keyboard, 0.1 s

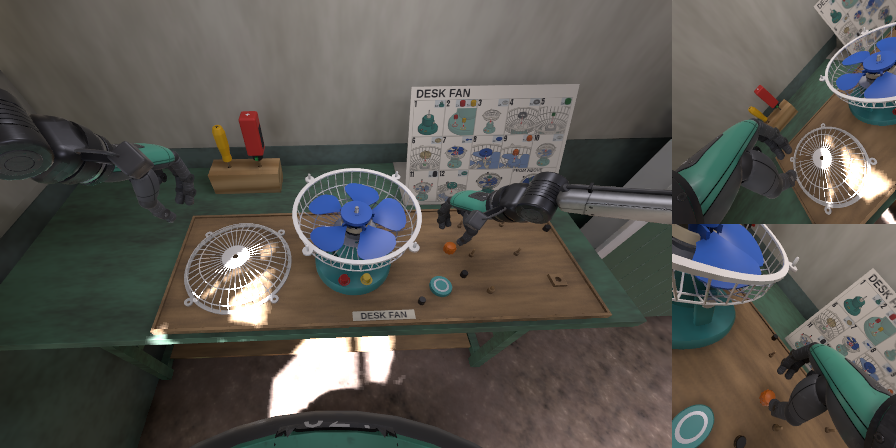R 264 516 413, 1 100 0, -40 0 92, 38, tips 15 20 125, 24 73 125, 6 73 125, -10 41 66, -21 39 60. L -254 338 323, 0 100 0, -22 0 -98, 23, tips 15 -28 124, 24 -66 125, 7 -65 126, -10 -40 66, -21 -39 60. Base. Head 0 49. Camera 1429, 0 76 64, 100 0 0

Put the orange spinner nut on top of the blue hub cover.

R> d3 f7 s1 x1 L> x1
